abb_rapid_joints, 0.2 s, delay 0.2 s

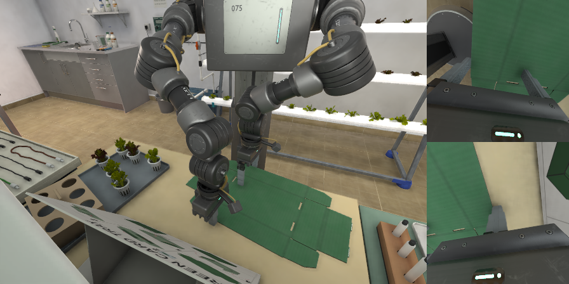R joints 79 -1 -122 58 -57 6 -94, 570 -73 12, 0 0 -100, 93 -37 0, 0. L joints 79 -6 -126 104 -58 -21 87, 349 15 13, 5 -2 -100, 93 -37 5, 110. Torso joints 823. Base. Camera 926 27 533, -81 -20 -55, -21 98 -4
T_ROB_R: MoveAbsJ [78.9,-1.5,-122.1,57.8,-57.2,6.4,-94.2], vmax, fine, tool0;
T_ROB_R: g_MoveTo 0.0;
T_ROB_L: MoveAbsJ [79.3,-6.2,-126.3,104.1,-57.9,-21.3,86.9], vmax, fine, tool0;
T_ROB_L: g_MoveTo 110.0;
Set_torso [822.7];
Set_base [0.0,0.0,0.0];

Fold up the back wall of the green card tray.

T_ROB_R: MoveAbsJ [80.1,-0.7,-121.1,60.9,-58.2,5.7,-92.7], vmax, fine, tool0;
T_ROB_L: MoveAbsJ [79.3,-6.2,-126.3,103.6,-57.7,-21.4,86.6], vmax, fine, tool0;
Set_base [-0.1,0.0,0.0];
